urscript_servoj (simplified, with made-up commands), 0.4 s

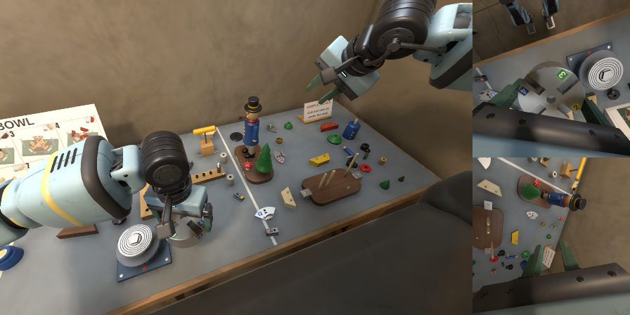R joints 144 74 -120 120 -100 69 -73, 475 -376 321, 58 1 -81, 70 49 51, 33. L joints 86 14 -84 105 76 -97 59, 368 3 122, 0 2 -100, 51 86 2, 104. Torso joints 504. Base. Head -20 45. Camera 107 -28 571, 66 -24 -71, -35 -94 0
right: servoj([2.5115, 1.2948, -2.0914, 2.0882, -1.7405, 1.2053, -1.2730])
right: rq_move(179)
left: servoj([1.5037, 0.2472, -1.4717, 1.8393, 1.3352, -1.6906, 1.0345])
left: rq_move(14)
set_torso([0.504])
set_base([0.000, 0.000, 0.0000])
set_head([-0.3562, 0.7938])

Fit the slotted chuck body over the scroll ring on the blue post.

right: servoj([2.5074, 1.2947, -2.0943, 2.0885, -1.7424, 1.2030, -1.2718])
left: servoj([1.5238, 0.2900, -1.4838, 1.8993, 1.3592, -1.6812, 0.7435])
left: rq_move(38)
set_torso([0.505])
set_head([-0.3538, 0.7929])
